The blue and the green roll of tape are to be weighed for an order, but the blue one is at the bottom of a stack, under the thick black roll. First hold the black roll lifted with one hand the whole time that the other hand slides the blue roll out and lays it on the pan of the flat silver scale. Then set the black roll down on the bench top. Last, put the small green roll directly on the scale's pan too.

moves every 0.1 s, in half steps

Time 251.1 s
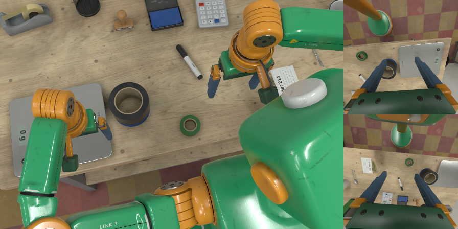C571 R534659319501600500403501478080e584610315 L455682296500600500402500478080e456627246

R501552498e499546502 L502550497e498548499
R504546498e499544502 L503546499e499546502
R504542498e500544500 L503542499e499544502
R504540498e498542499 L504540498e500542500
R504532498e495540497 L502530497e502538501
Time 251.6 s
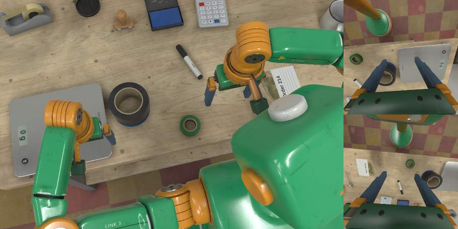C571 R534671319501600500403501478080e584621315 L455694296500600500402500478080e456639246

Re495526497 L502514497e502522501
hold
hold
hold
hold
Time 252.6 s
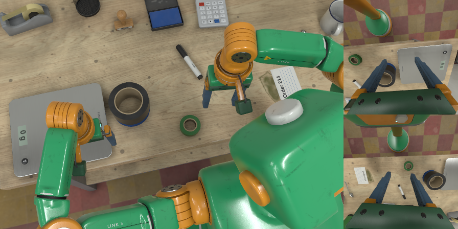C571 R530676317501600492400500493056e580626316 L455695296500600500402500478080e457642246

R469524489482532502500
R468524491482532502500
R466524489482532502500
R462524492483534503500
R460524495484534506500
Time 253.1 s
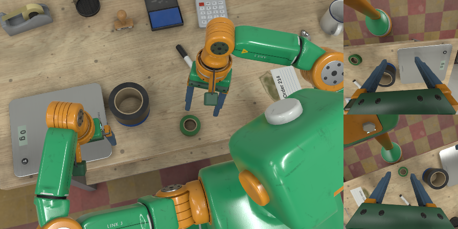C571 R520682315495597475403501524056e573632318 L455695296500600500402500478080e457642246

R459524497483532508500
R459526497483532508500
R456526497484532509500
R454526501484534509500
R450526503485534512500
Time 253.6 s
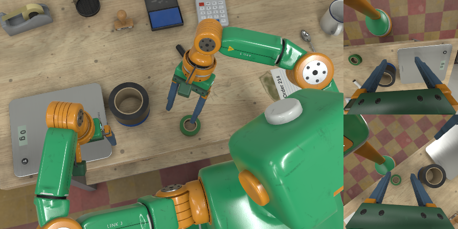C571 R507689315479591464414501552056e569640321 L455695296500600500402500478080e457642246

R449526504487534513500
R448526506487532513500
R447526508486532514500e491522503
R446526509487534516500e492522504
R442528512489534517500
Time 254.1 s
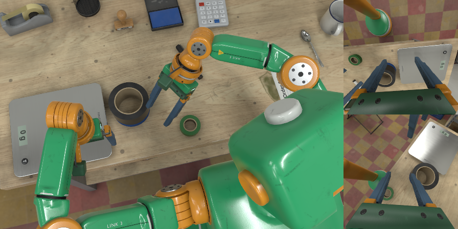C571 R492697317458582461433501575056e566647322 L455695296500600500402500478080e457642246

R441528513491534518500
R438528517492534516500
R441528516492534516500
R447524515493530517500
R461518512496524514500
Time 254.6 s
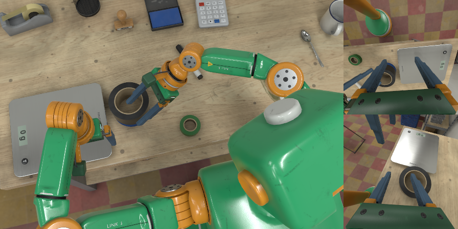C571 R476704321438572469457501590056e562655323 L455695296500600500402500478080e457642246

R476510508499516509500
R489504502501508506500
hold
hold
hold
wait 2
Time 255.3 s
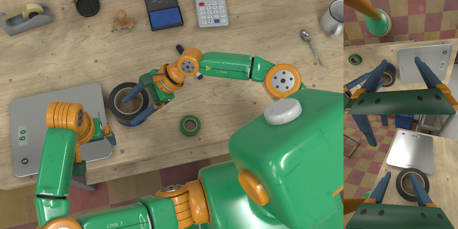C571 R474705322434570473462500592056e561657323 L455695296500600500402500478080e457642246

R507498497
R508498496
hold
R504500498
hold
hold
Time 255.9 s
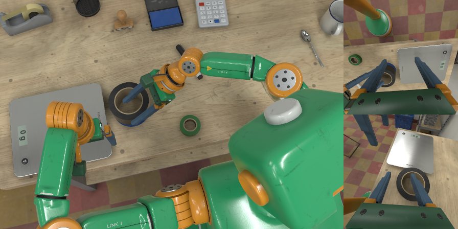C571 R474705322434570473462500592056e562656323 L455695296500600500402500478080e457642246

R502508497
R502518497
R502532497
R501542498
R501544498
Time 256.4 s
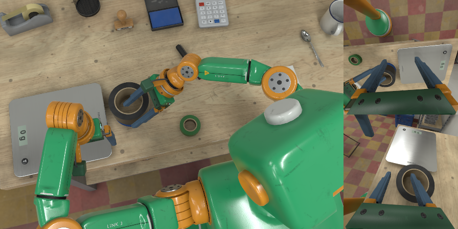C571 R473713322434570472461500592056e561661323 L455695296500600500402500478080e457642246

R504538498
R504528498
R504516498
R504506498
hold
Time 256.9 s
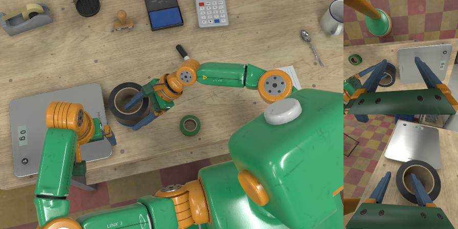C571 R473719322434570473461500592056e561665323 L455695296500600500402500478080e457642246

hold
R504500498500500500460
R504500498500500500460
R504498498500500500460
R504498498500500500476
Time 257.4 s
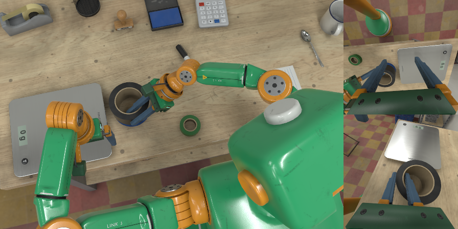C571 R473719322434570472462500592023e560665322 L455695296500600500402500478080e457642246

hold
hold
R505486496
R505472496
R504452498502500501500
R505438496
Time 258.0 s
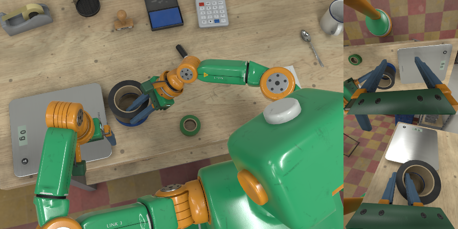C571 R474713322435571473462500592023e561661323 L455695296500600499402500478080e457642246

R505444496
R503462495
R502480497
hold
R503498499
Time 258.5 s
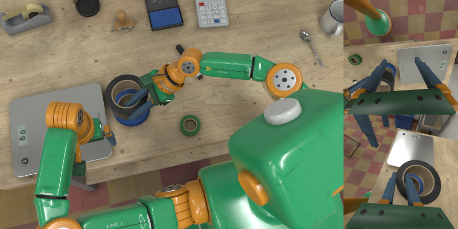C571 R474705322434570473462500592023e562656323 L455695296500600499402500478080e457642246

hold
R504498498502500501500
hold
hold
R516498508502502501500 L509506504500504500471
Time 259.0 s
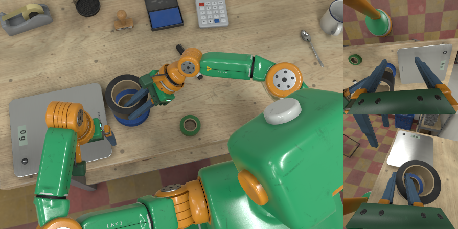C571 R474705322434570473462500592023e562656323 L455695296500600500402500478080e457642246

R532498521502506501500 L516514513500512500500
R554498541500510500500 L527524528502522501500
R574496559500512500500e560482528 L537534539503530499500
R587496568500514500500 L542540545503536499500
R590498567498516499500 L543540548503540499500
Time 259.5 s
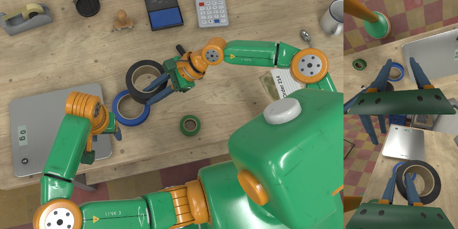C571 R488704334431570480471499596023e577652330 L462702304500600500400500500051e456641254

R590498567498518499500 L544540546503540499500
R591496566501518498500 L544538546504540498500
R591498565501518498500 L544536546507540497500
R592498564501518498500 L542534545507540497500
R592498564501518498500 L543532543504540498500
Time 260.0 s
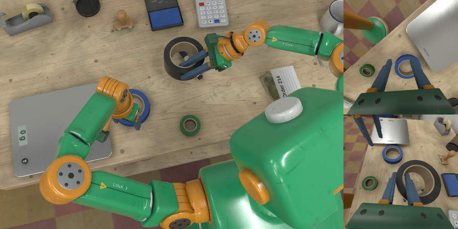C571 R512704353429570491488500599023e598651332 L473713317500600501407500536051e459637270

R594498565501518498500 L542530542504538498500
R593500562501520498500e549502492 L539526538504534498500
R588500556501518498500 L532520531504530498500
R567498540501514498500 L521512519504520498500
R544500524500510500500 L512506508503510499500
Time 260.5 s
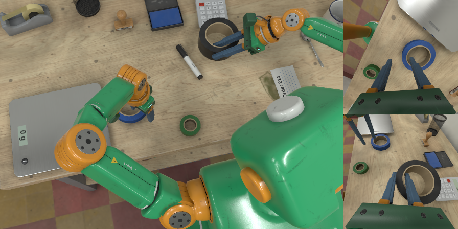C571 R534703368428570503504500600023e612652329 L481719326502600501420501560051e463638282

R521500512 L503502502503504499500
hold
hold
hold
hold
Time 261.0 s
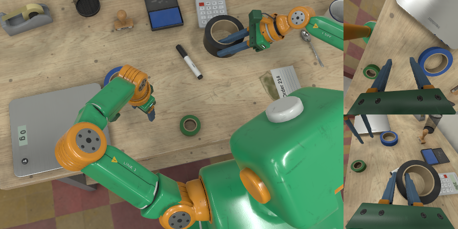C571 R537704370429570504506500600023e613653329 L482719327502600502421500562051e463638282

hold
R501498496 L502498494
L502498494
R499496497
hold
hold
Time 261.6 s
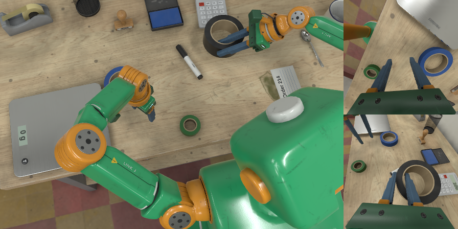C571 R536703370429570504506500600023e612653329 L482719326502600502421500562051e463638282

hold
L498500511504496498500
L492500526508492496500
L483502551514486490500
L476504573521480487500
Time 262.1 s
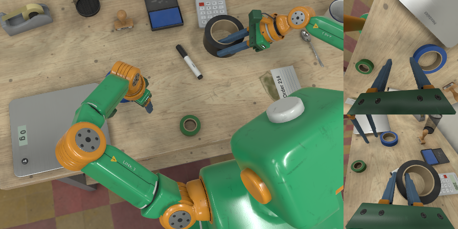C571 R536703370429570504506500600023e612653329 L479720335507599509417501556051e462640283

R499500497501500498500 L475512577522480488500
L479522568520482492500
R502498497 L484534545513486494500
L492540523509492497500
L497532508
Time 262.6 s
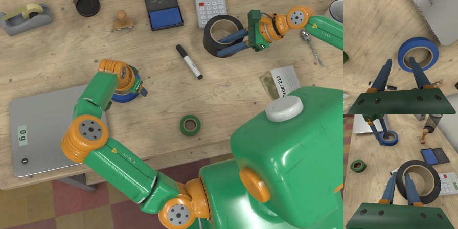C571 R536703370429570504506500600023e612652329 L475728348512597522411501545051e462648288

L500520500
L502510497
hold
hold
L501498498502500501460
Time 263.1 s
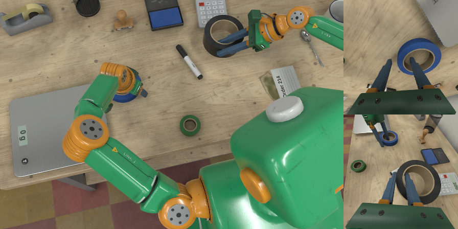C571 R536703370429570504506500600023e612652329 L475730348512597523411500545051e462649289

L501498498500500500460
L502498497500500500460
L502500497500500500474
hold
hold
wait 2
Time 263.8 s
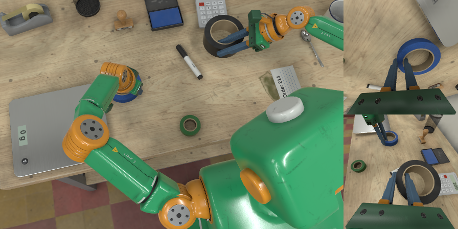C571 R536703370429570504506500600023e612653329 L475729348511597523411500545016e462649289

L507500490
L513498480
L523494462
L531488451
L527472448
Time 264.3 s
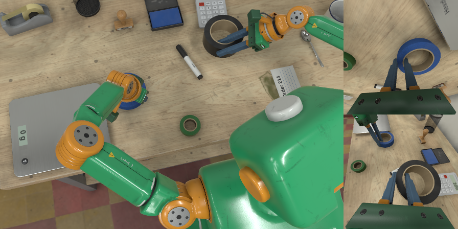C571 R536703370429570504506500600023e612653329 L479728341511597523411499545016e460646285

L515458452498500499500
R502498497 L486456457498496499500
L457462457498494499500
L430474453499492502500
L413482449499492502500
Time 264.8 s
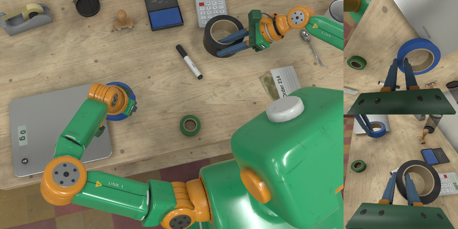C571 R536703370429570504506500600023e612653329 L470718329511596524409500541016e455645268

L408488446498490503500
L409492446498488503500
L413494447498488506500
L420496447498490506500
L426502446498490503500e506610477
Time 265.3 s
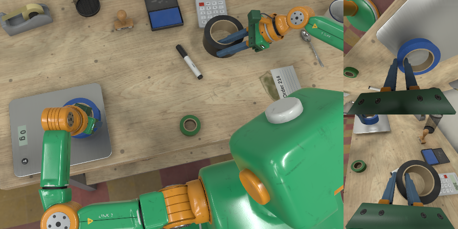C571 R536703370429570504506500600023e612653329 L449717318509596526406500534016e450667252

L428508442498490503500e511572483
L441508448495490504500e509534487
L464504464e503512495
L483502482498496503500e501502498
hold
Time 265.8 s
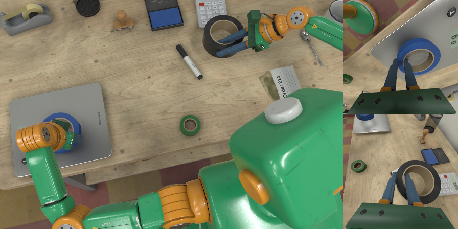C571 R536703370429570504506500600023e612653329 L436719308508597525404501527016e452678249

hold
hold
L503502495
L503510495
L503520495
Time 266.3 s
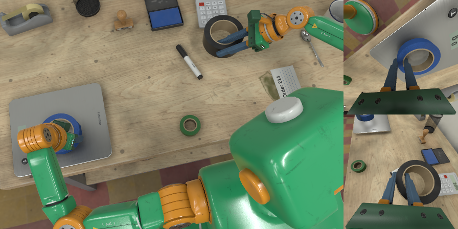C571 R536703370429570504506500600023e612652329 L436721308507597525404500527016e453679249

L506524494
L506520494
L505514496
L502506497501502503500
L502500497
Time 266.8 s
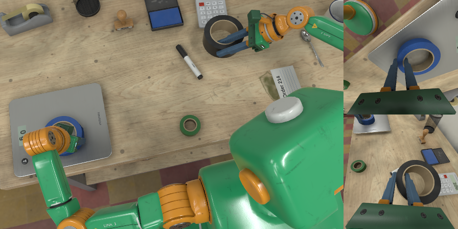C571 R536703370429570504506500600023e612652329 L437725307507597525404499528016e454682248

L502498497500500500500
hold
hold
L504500498
L504502498
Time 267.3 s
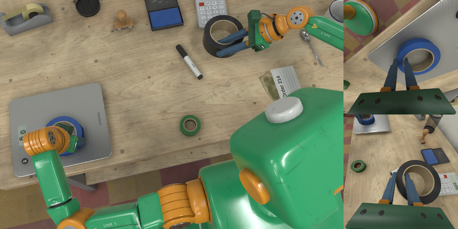C571 R536703370429570504506500600023e612652329 L437725307507597524404500527016e454682248

hold
L502500497
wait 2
L502500497
L502502497
hold
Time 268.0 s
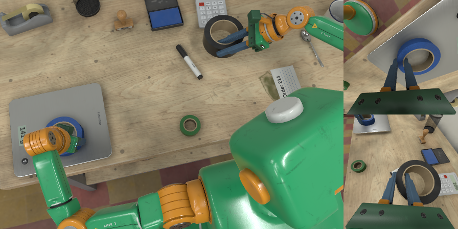C571 R536703370429570504506500600023e612652329 L437726307507597524404500527016e454682248

hold
hold
L504502498500500500525
hold
hold
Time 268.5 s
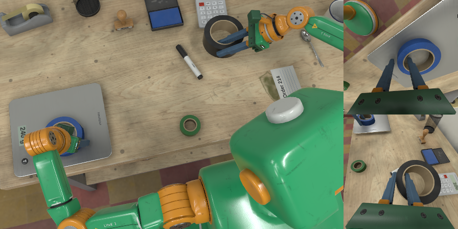C571 R536703370429570504506500600023e612652329 L437726307507597524404500527041e454682248

hold
L502492497
L502482497
L508468498502502501500
R507498497 L516454501502504501500
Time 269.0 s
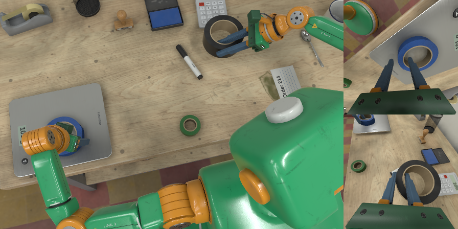C571 R536703370429570504506500600023e612652329 L437721307507597525404499528041e454681248

R516506498 L537458506503510499500
R530518498502502501500 L566476513504518498500
R537536498 L589494518505526496539
R534556499 L602504520506532494500
R522560500 L608510519507534493500
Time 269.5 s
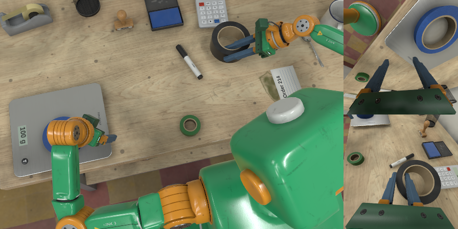C571 R543713370428570505507500600023e617657328 L457718312513596527412499547078e453681249

R510548499 L609510517506534492500e494488508
R504526498 L607508516506532492500
R502508497 L602506513506530492500
R502500497 L602504510506528492500e491478528
L603502508506528492500e502526547
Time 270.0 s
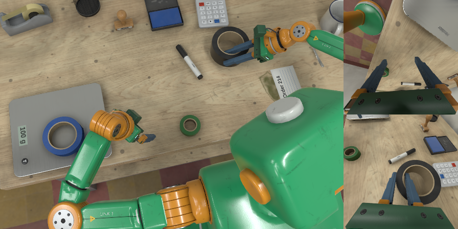C571 R543718370429570505507500600023e617661328 L483720316523594525428499569080e451674253

L605500512507528490500
L609498513506530492500
L609498510504528491500
L604498509504528491500
L592496506503524492500
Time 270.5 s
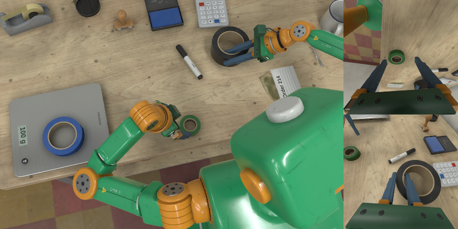C571 R544718370429570505507500600023e617661328 L510720320534592521447500585080e458689273

L568496502503518495500
L543498500502512497500
L520500499
hold
hold
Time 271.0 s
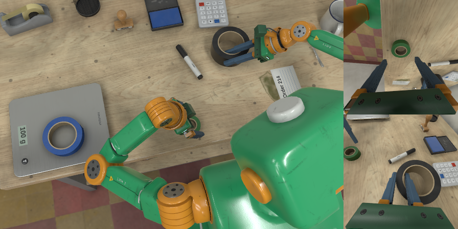C571 R544718370429570505507500600023e617661328 L518719320536591520453499588080e463692281

hold
hold
R502504497 L499510497501500498500
R501512498500500500500 L498524499
R501524498 L496538499
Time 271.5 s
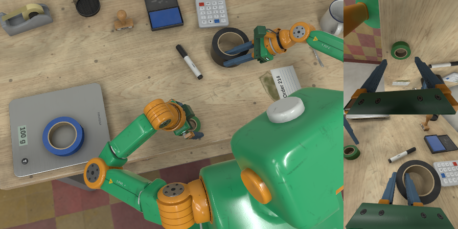C571 R544720370429570504506500600023e616662329 L518723321537591520453500588080e462693278

R499530497 L494546498
R499522497 L497538498500500500500
R501512498 L499524497
L501510496
L499502497
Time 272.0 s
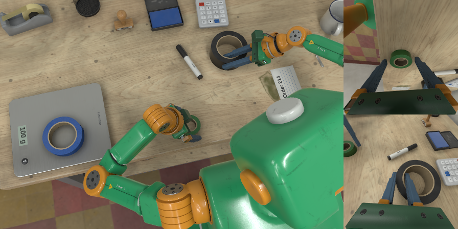C571 R544725370429570505507500600023e615665329 L517730320538591520453500588080e462696274

hold
L500500500500500500460
L501500498500500500460
L501500498500500500460
R501502498500500500500 L501500498500500500490
L501500498500500500490
L501500498500500500490
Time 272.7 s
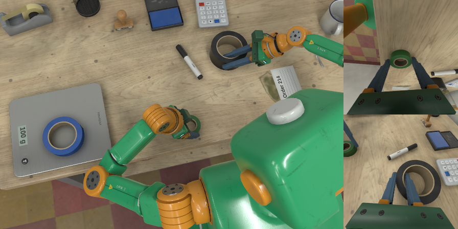C571 R544725370429570505507500600023e615665329 L517730320538591520453500588060e462696274

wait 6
L502500501
hold
hold
hold
R499500497500500500525
hold
